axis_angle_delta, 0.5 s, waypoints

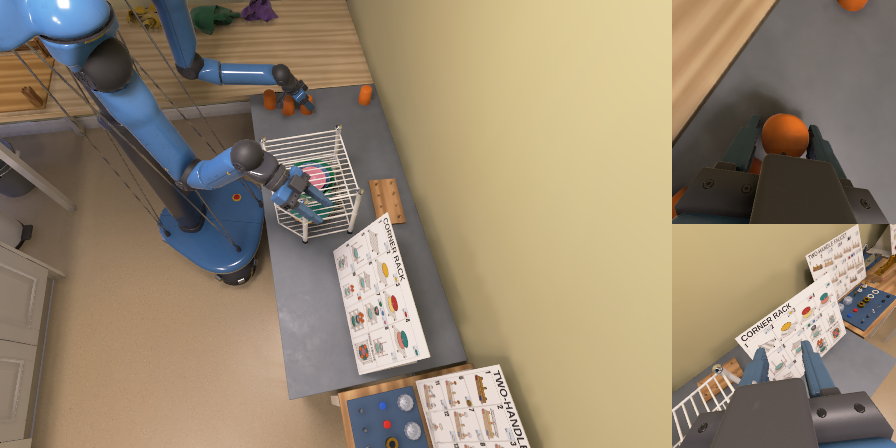R 564 -393 1208, 81 -30 -50, -34 -94 0, 44. L 455 323 847, 40 31 -87, 61 -79 0, 60. Base. Camera 570 -815 1997, 4 44 -90, 100 6 7

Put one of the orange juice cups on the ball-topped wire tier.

right position: 0.0 0.0 0.0
left position: 0.0 0.0 1.0; rotation: -0.20 0.96 -0.17 0.1; gripper: 4.2
base: 0.0 0.0 0.0
